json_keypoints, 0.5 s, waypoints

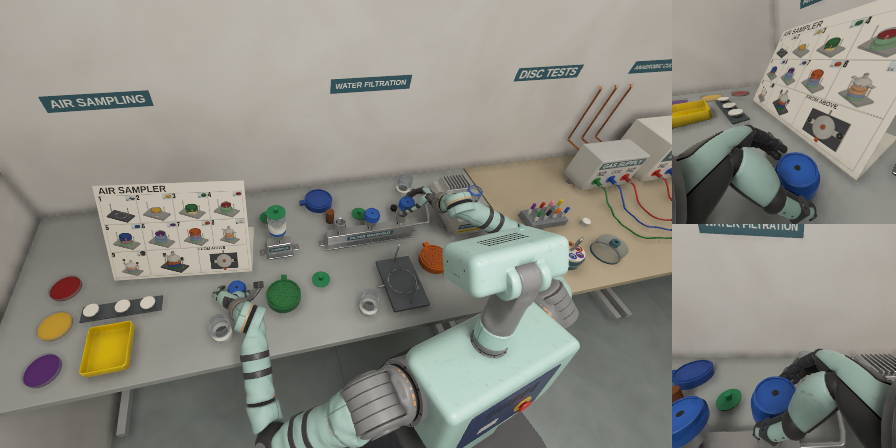R 580 -211 153, 41 55 -73, 81 -58 2, 50, tips 13 4 104, 17 66 106, 4 66 105. L 558 402 38, 60 -39 -70, -54 -84 0, 66, tips 13 0 105, 18 -79 106, 3 -78 106. Base. Camera -49 428 996, 57 -33 -75, -44 -89 6
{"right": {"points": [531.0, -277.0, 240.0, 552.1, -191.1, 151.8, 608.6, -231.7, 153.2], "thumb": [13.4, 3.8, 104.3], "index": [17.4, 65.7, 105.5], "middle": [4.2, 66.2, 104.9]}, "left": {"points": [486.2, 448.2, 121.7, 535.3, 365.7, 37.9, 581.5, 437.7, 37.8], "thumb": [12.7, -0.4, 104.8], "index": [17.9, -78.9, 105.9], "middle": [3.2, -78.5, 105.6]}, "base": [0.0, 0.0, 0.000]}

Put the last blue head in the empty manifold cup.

{"right": {"points": [536.0, -270.4, 224.2, 563.6, -188.7, 136.4, 607.9, -220.6, 137.6], "thumb": [14.4, 17.6, 103.7], "index": [17.7, 56.7, 104.3], "middle": [4.5, 62.0, 103.9]}, "left": {"points": [491.9, 443.8, 115.9, 544.5, 366.5, 32.2, 584.0, 428.0, 32.1], "thumb": [12.8, -6.2, 104.8], "index": [17.8, -75.5, 105.9], "middle": [3.2, -68.7, 105.6]}, "base": [0.1, -0.1, 0.000]}
